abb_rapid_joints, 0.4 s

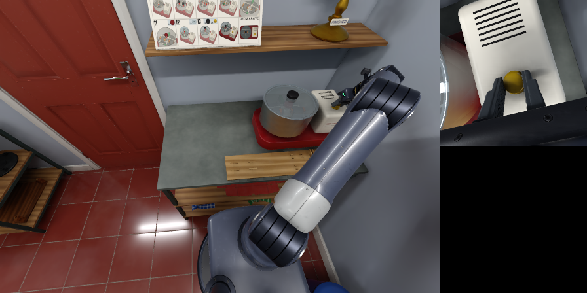R joints 49 60 41 23 62 125, 570 -475 232, 46 -1 -89, -3 -100 0, 26. Torso joints 538. Base. Camera 12 144 773, 57 -6 -82, -11 -99 0
MoveAbsJ [49.2,59.8,40.8,22.5,62.4,124.8], vmax, fine, tool0;
g_MoveTo 26.2;
Set_torso [538.4];
Set_base [0.0,0.0,0.0];

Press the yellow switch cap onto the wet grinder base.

MoveAbsJ [49.3,60.2,40.2,23.0,63.2,124.4], vmax, fine, tool0;
g_MoveTo 41.4;
